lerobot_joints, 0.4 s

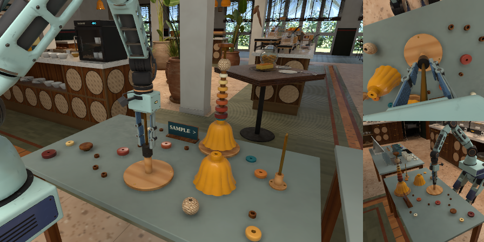R joints 39 38 44 112 -37 45 -154, 482 -30 148, 1 1 -100, 0 100 1, 36. Torso joints 332. Base. Camera -106 -493 524, 81 44 -38, 48 -88 0
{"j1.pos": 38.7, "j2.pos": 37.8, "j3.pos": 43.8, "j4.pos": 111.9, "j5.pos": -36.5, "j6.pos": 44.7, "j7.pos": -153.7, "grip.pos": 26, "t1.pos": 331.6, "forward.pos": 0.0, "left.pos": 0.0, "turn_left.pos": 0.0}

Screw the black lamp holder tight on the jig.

{"j1.pos": 30.9, "j2.pos": 34.3, "j3.pos": 33.3, "j4.pos": 112.0, "j5.pos": -27.7, "j6.pos": 41.6, "j7.pos": -117.3, "grip.pos": 19, "t1.pos": 331.5, "forward.pos": 0.0, "left.pos": 0.0, "turn_left.pos": 0.0}
